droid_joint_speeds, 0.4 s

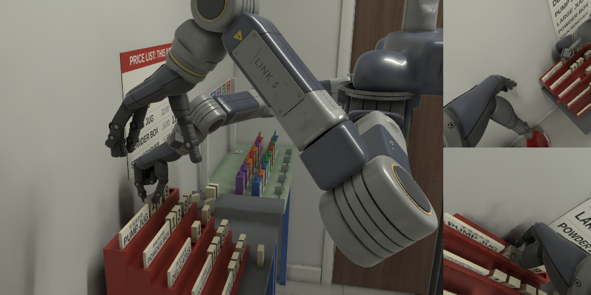R joints -13 81 -82 64 40 -76 72, 552 177 208, 7 5 -100, 99 15 8, 2, tips 15 34 125, 16 58 126, 6 45 65, -10 42 58, -22 41 52. L joints 92 88 -44 104 92 -99 11, 373 418 411, 0 0 -100, -100 0 0, 96, tips 15 12 123, 21 -106 124, 4 -106 125, -13 -107 122, -28 -104 102. Torso joints 634. Base. Camera 44 961 610, 37 -88 -30, -92 -39 0

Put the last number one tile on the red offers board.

[-0.03, -0.01, -0.03, -0.02, -0.04, -0.01, 0.01, 1.00, 0.000, 0.000, 0.000, 0.000, 0.000, 0.000, 0.000, 0.000, 0.000, 0.000, 0.000, 0.000, 0.000, 0.000, 0.000, 0.00, 0.00, 0.00, 0.00, 0.00, 0.00, 0.00, 0.00, 0.000, 0.000, 0.000, 0.000, 0.000, 0.000, 0.000, 0.000, 0.000, 0.000, 0.000, 0.000, 0.000, 0.000, 0.000, 0.000, 0.000, 0.000, 0.000]
